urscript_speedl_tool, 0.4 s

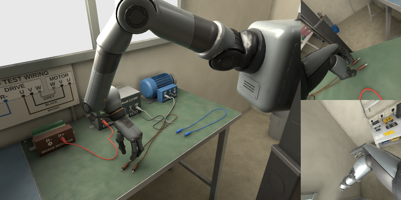R 687 1 1030, -62 39 68, 78 32 54, 96, tips 17 -13 122, 29 106 123, 6 107 125, -18 107 121. L -98 510 566, -7 100 -5, -86 -4 52, 27, tips 17 -25 123, 25 -68 125, 6 -68 124, -13 -41 67. Base. Camera 566, -2 46 89, 100 3 0

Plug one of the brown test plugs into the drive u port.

speedl(in_tool([0.000, 0.000, 0.000, 0.00, 0.00, 0.00]), a=5) # right
rq_move(0) # right
set_thumb([0.000, 0.000, 0.000]) # right
set_index([0.000, 0.000, 0.000]) # right
set_middle([0.000, 0.000, 0.000]) # right
set_ring([0.000, 0.000, 0.000]) # right
speedl(in_tool([0.010, 0.000, 0.014, 0.00, 0.00, 0.00]), a=5) # left
rq_move(205) # left
set_thumb([0.002, -0.018, -0.003]) # left
set_index([0.000, 0.010, -0.003]) # left
set_middle([0.000, 0.007, -0.004]) # left
set_ring([0.000, 0.000, 0.000]) # left
set_base([0.000, 0.000, 0.000])
